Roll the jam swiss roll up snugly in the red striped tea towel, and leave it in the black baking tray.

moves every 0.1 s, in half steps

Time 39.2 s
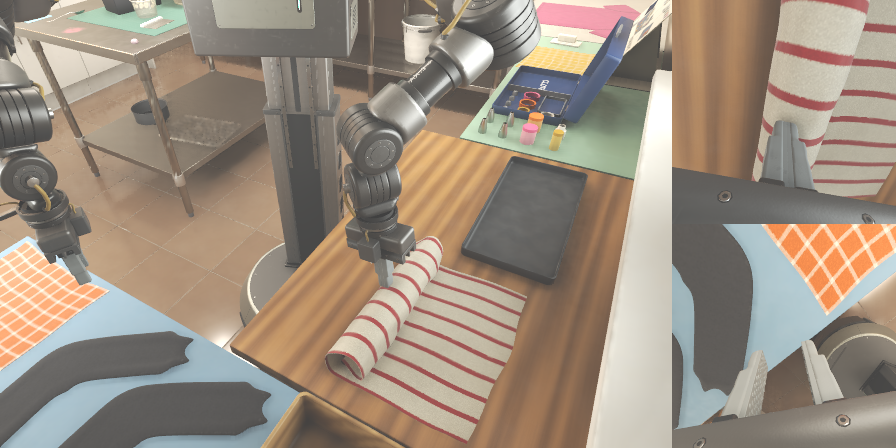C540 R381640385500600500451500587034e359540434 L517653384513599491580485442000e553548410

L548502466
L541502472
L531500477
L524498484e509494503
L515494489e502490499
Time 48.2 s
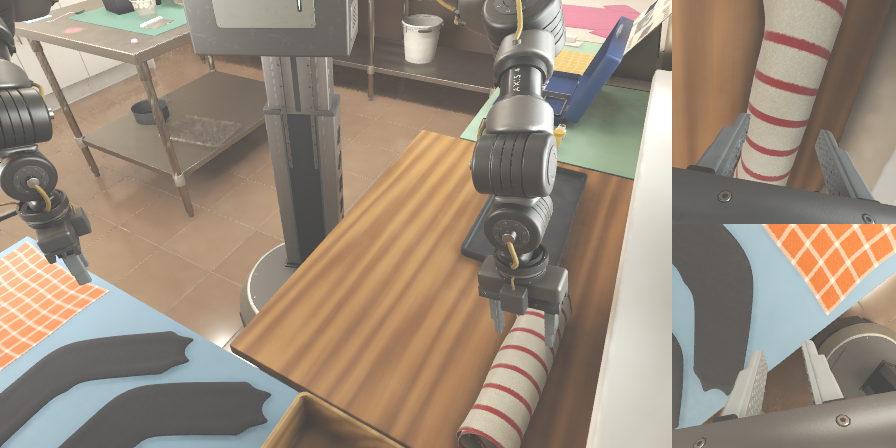C540 R381640385500600500451500587034e359540434 L566647351521596485579474445071e564551414

hold
hold
L502510499500500500496
L504522499
L507536496
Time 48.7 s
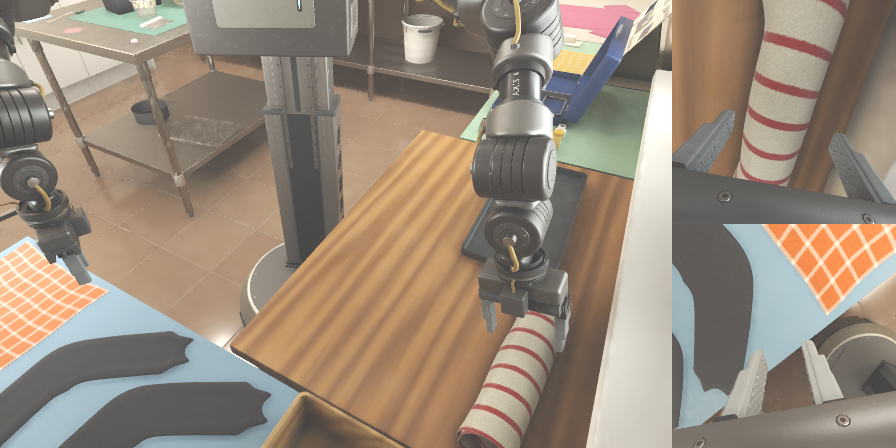C540 R381640385500600500451500587034e359540434 L566649351521596485579474445089e563553414

L508544493500500500496
L509548495
L507548496500500500496
L507544496
L507536496500502500496
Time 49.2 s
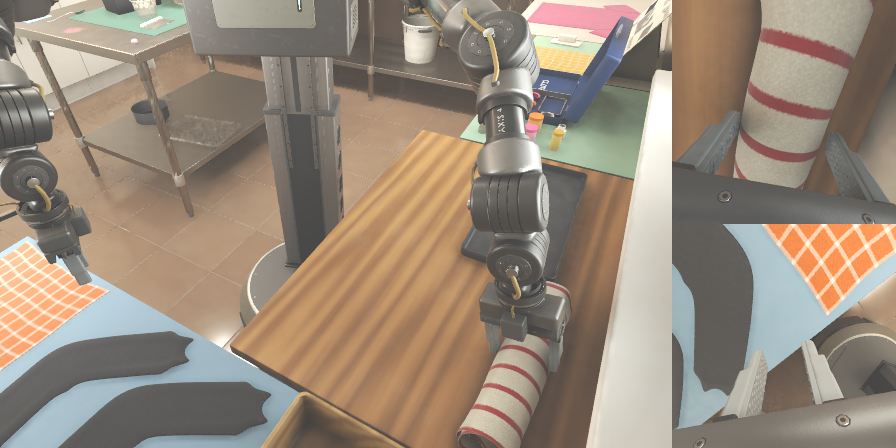C540 R381640385500600500451500587034e359540434 L568662349521597485579474445081e556563413

L505526496
L503516497500500500496
L502506499
L501502502500500500496
hold
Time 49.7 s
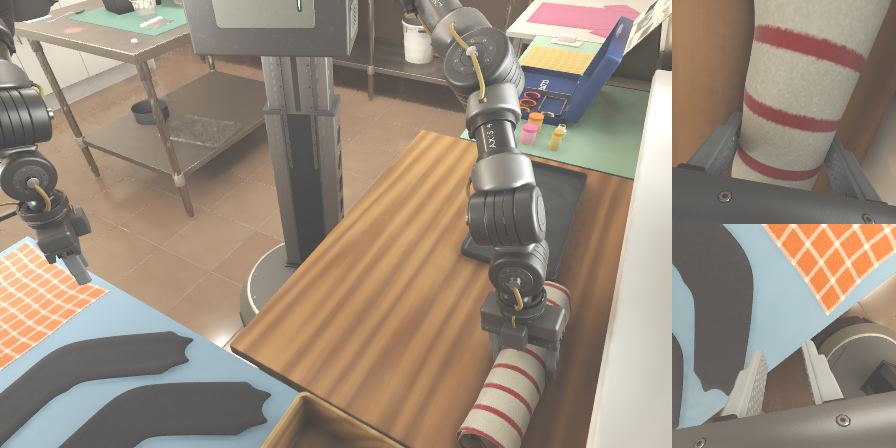C540 R381640385500600500451500587034e359540434 L569666349521597485579474444072e552568413

hold
hold
L501494502500500500496
L501484504
L504470507
L506456513
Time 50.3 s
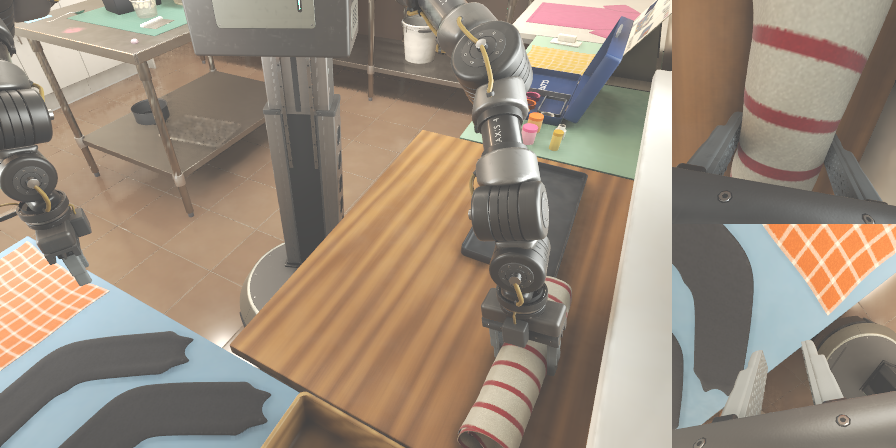C540 R381640385500600500451500587034e359540434 L570663350521597486579474444072e556565413

L511450526
L516450543
L522460562
L529474577e591462546
L533486588500498500500e586472552
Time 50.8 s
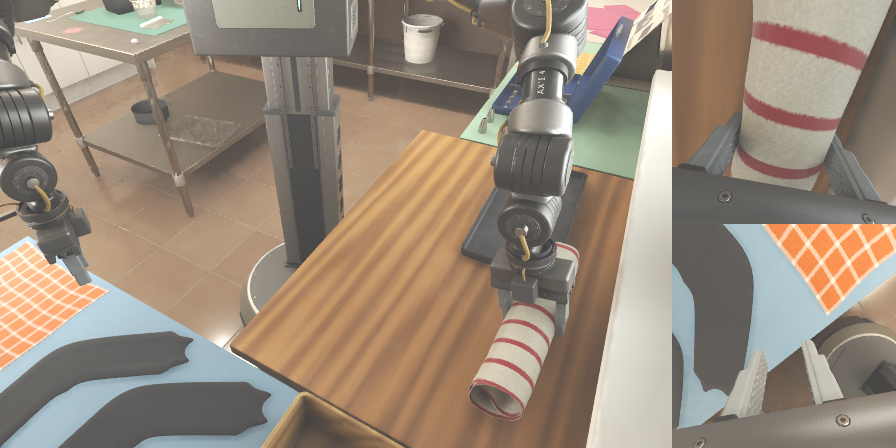C540 R381640385500600500451500587034e359540434 L575653362522596485579474444072e577552421

L535490596e585476561
L536494598e581484566
L537498601501498502500e575490570
L537500601e567492571
L539500601500498500500
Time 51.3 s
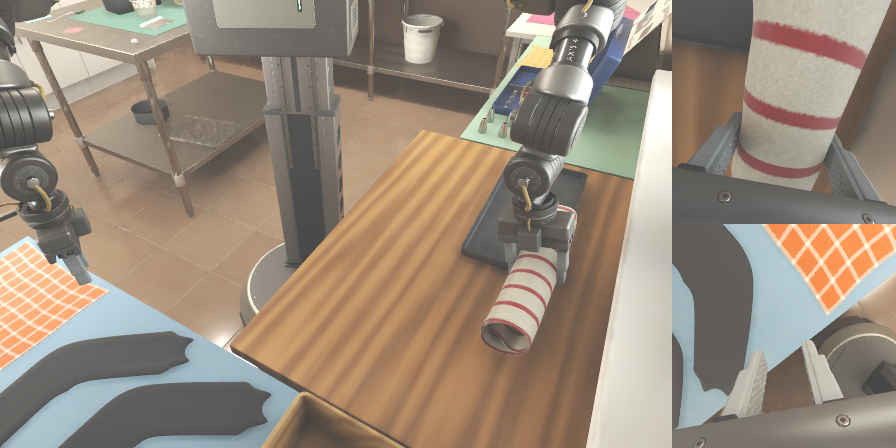C540 R381640385500600500451500587034e359540434 L585652388521597485580474446072e598548439

L539498601500498500500
L537500601502496499500
L537498600
L539498599500498500500
L539498599500498500500
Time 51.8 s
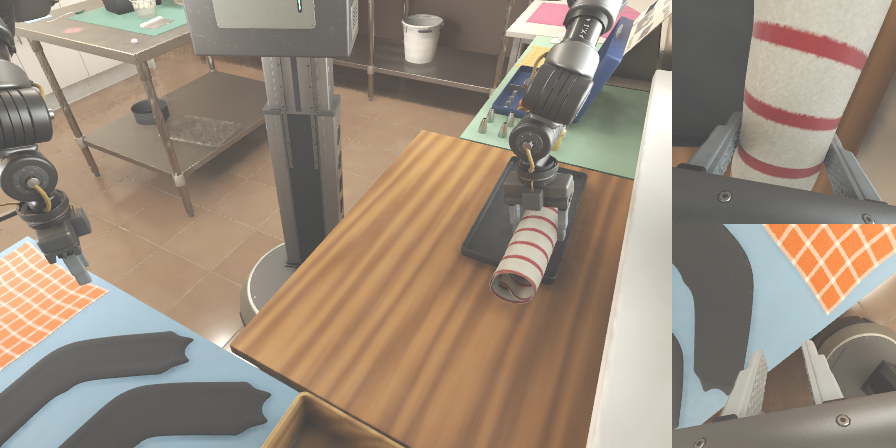C540 R381640385500600500451500587034e359540434 L595652415522596486581474448072e613548462

L537500601
L536502598500498500500
L534506592
L530508579
L523510564
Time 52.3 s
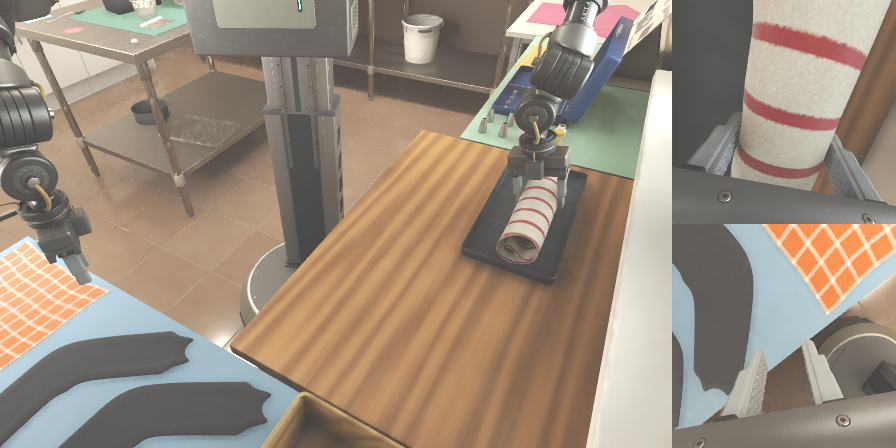C540 R381640385500600500451500587034e359540434 L605654440522596486582474449072e620547486

L517508545
L511506528
L504502511
hold
hold
hold
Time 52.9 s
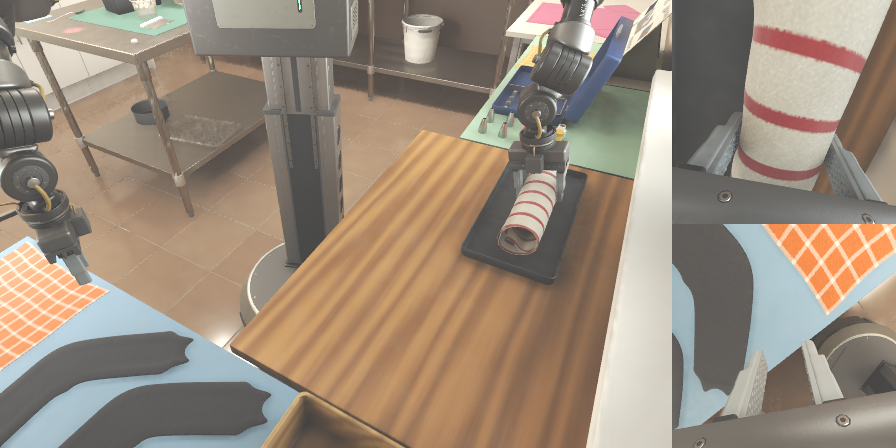C540 R381640385500600500451500587034e359540434 L608656446522596486582474449072e621546492

hold
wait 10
L501498502
L501506502
L499516503
L498526501
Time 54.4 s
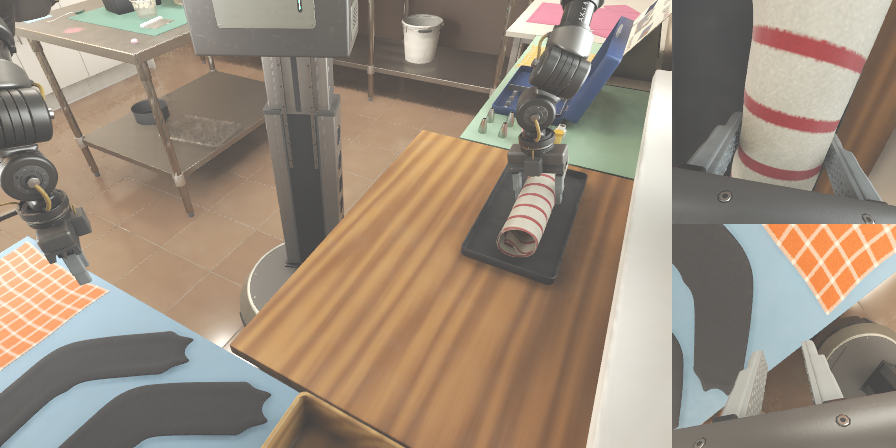C540 R381640385500600500451500587034e359540434 L608658447522596486582474449072e621546491

L498532501
L496528501
L493520504
L493512504
L496506506
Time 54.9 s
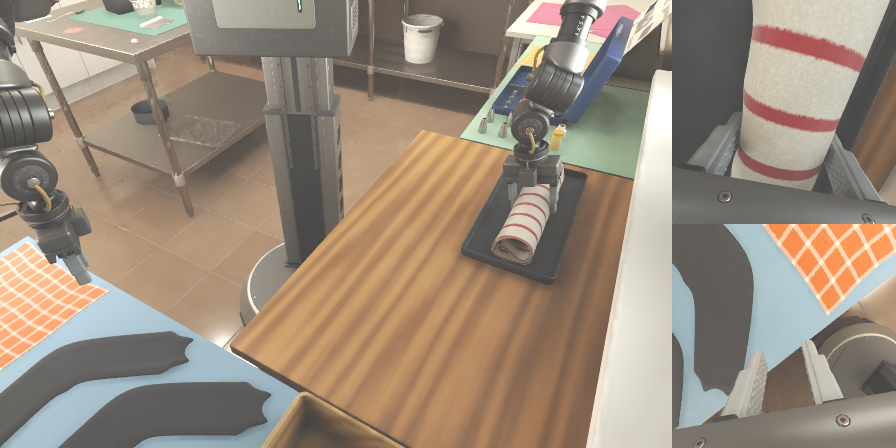C540 R381640385500600500451500587034e359540434 L607665447523596486582473449072e620548485

L497502503
hold
hold
hold
L500498500500500500500
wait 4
L500500500500500500517
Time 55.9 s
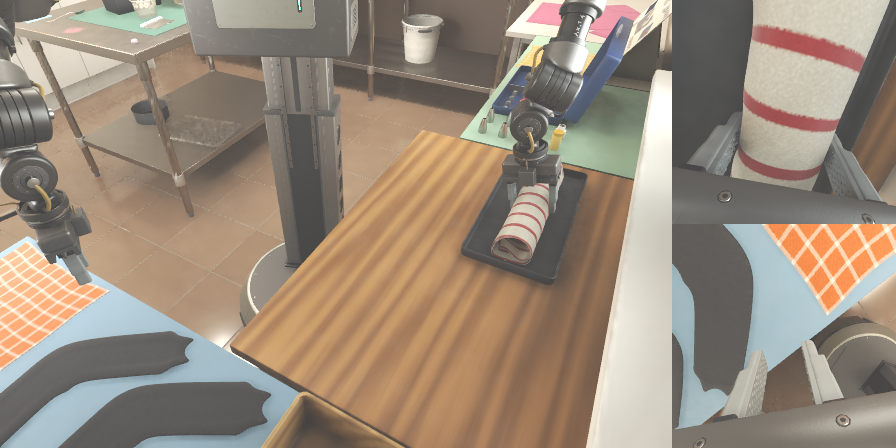C540 R381640385500600500451500587034e359540434 L606664447523596486582473449072e620548485

hold
hold
hold
hold
hold
